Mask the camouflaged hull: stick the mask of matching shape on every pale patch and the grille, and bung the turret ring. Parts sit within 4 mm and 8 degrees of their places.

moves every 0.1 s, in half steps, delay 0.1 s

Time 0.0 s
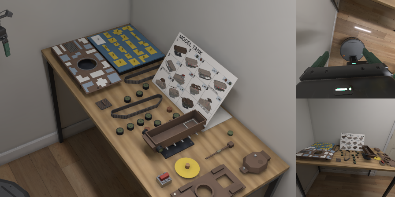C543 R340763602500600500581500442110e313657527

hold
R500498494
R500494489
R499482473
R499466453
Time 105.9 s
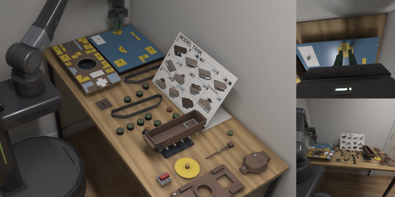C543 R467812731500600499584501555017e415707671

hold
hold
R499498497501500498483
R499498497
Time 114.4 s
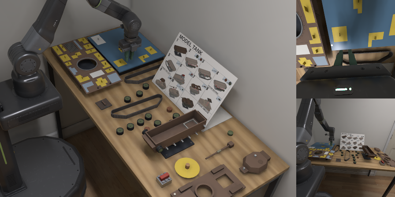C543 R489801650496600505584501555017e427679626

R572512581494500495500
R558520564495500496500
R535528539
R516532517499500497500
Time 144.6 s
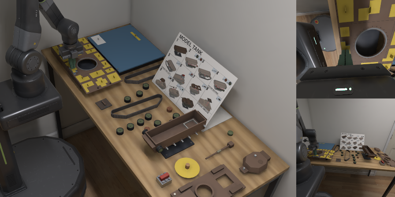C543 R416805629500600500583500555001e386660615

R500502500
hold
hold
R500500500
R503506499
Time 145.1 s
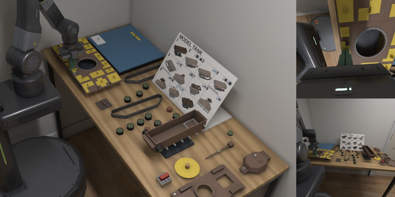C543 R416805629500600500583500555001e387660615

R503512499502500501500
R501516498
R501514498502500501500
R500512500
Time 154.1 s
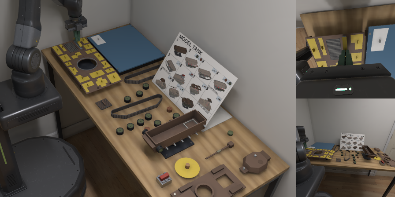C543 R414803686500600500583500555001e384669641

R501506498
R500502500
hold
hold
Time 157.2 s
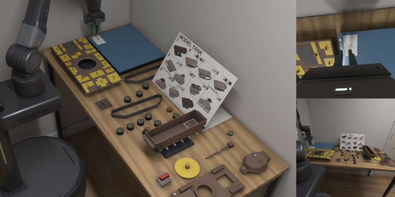C543 R439805707499600500583501555017e399682655

R505532503
R500530500
R499522497
R499514497
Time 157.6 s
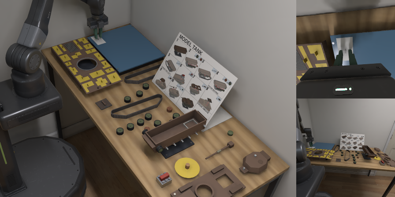C543 R441811708500600500583500555017e400685658

R499506497
hold
hold
hold
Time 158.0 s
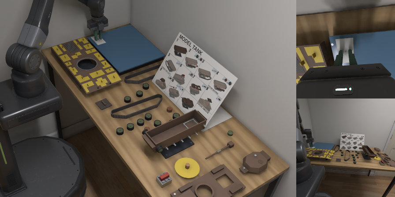C543 R440813708500600500583500555017e401686659

R499498497500500500483
hold
hold
R501498498
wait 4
R499490497
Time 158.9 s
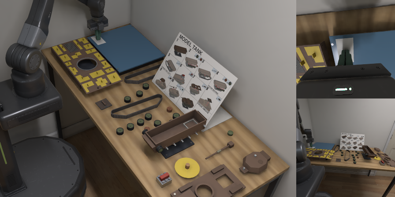C543 R441813708500600500583500555001e401686659

R499478497
R496462494
R490448489
R472446475
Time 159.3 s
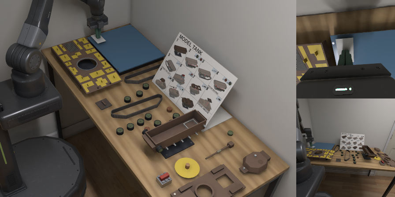C543 R440808708500600500583500555001e399682655

R446454456
R422472436
R407486422
R401498419
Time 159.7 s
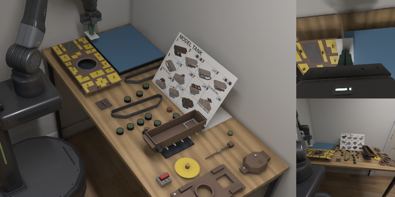C543 R427800697500600500583500555001e389672644

R403504420
R419508432
R443512452
R468514474
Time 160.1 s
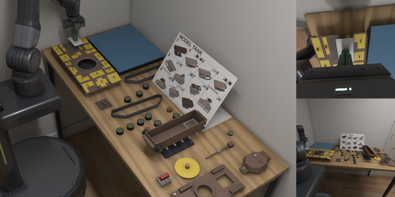C543 R409801682500600500583499555001e380666637

R488516488
R497514496
R500510500
R500506500
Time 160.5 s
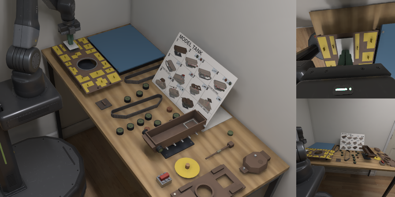C543 R406804680500600500583500555001e380667638

hold
hold
hold
R499506497
R499512497
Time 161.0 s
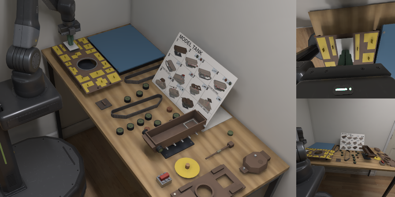C543 R406805680500600500583500555001e380668639

R501516498
R501514498
R501512498
R499506497
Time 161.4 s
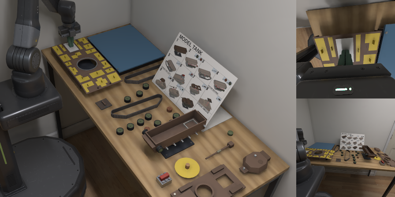C543 R406808680500600500583500555001e381669642

hold
R499506497
hold
hold
R501500498
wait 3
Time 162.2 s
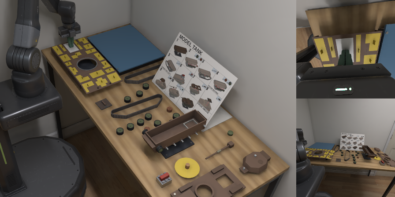C543 R406808680500600500583500555001e381669642

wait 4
R501500498500500500539
R501502498
hold
R499504497
R499502497
hold
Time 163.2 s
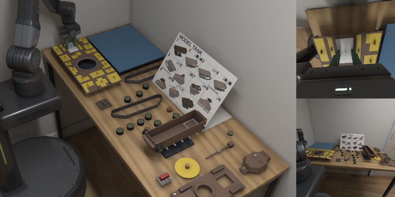C543 R406809680500600500583500555040e381669642

R501494498
R501478498
R502456496
R506430492500502500500
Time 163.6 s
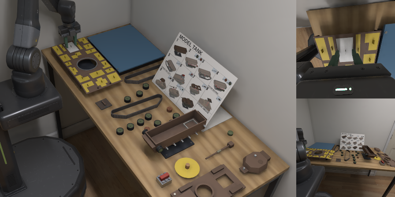C543 R406804680500600500583500555040e380667638

R514412480500506500500
R532404458500512500500
R552410434500518500500
R569434413500524500500
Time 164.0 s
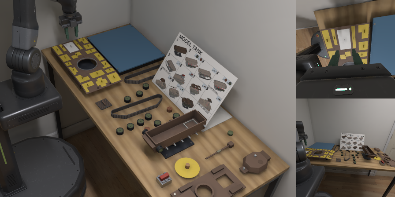C543 R413785672500600500588500548040e378659618

R576458403498526499500
R580480399498528499500
R580496399498530499500
R580502399498530499500
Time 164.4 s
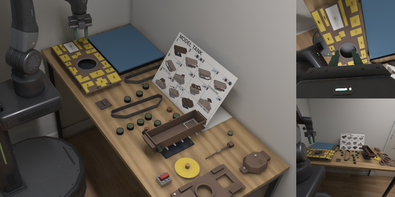C543 R427779654500600500595500532040e379657607

R580502399498528499500
R581502397498528499500
R581502397498528499500
R580502399498530499500
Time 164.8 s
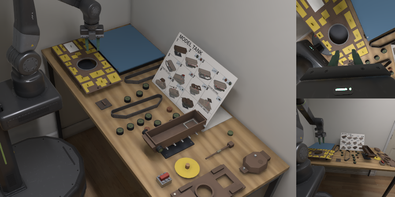C543 R444780632499600500599501511040e383657603

R582502400498530499500
R582502400498528499500
R583502398498528499500
R581502397498528499500
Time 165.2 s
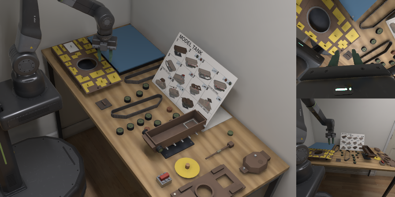C543 R461779611499600500599501490040e392658601

R580502399498530499500
R582502400499530497500
R580502399498528499500
R580502399498528499500
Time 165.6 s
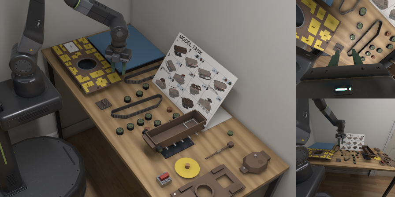C543 R480779587499600501594501466040e409663595

R582502400498530499500
R580502399498530499500
R580502399498528499500
R579500400498528499500
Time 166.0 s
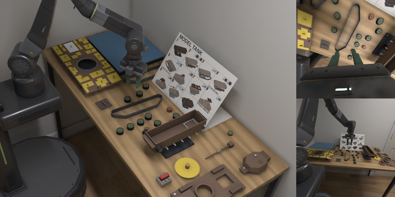C543 R496780568499600500586501449040e420668589

R576500401498528499500
R576500401499528497500
R576500401499528497500
R576498401500528500500
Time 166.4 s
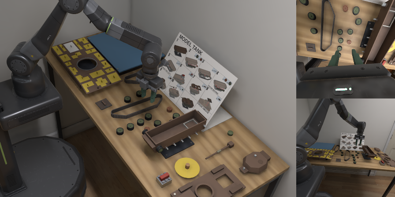C543 R515780544500600500572500431040e438681576

R575498405500528500500
R568500415499526497500
R554498429499520497500
R533498454498514499500
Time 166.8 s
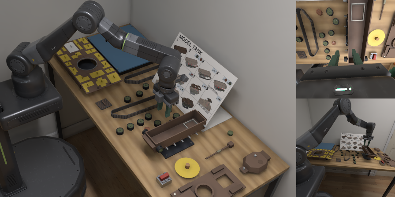C543 R528780527500600500559501419040e448693568

R518498477
hold
hold
hold
